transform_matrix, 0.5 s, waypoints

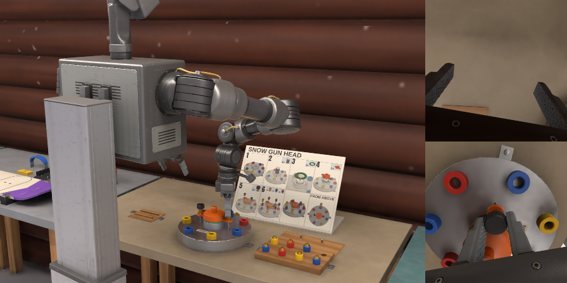R 426 -109 114, 0 0 -100, -84 -54 0, 28. L 548 261 174, 47 0 -88, 0 -100 0, 110. Base. Camera -961 -1136 788, 76 60 -23, 62 -79 -1
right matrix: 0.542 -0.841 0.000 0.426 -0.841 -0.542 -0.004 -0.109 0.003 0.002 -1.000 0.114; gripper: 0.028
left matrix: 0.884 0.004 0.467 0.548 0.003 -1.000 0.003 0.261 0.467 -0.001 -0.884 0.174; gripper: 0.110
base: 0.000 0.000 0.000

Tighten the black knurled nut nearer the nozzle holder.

right matrix: 0.237 -0.972 -0.001 0.426 -0.972 -0.237 -0.002 -0.110 0.002 0.002 -1.000 0.114; gripper: 0.016
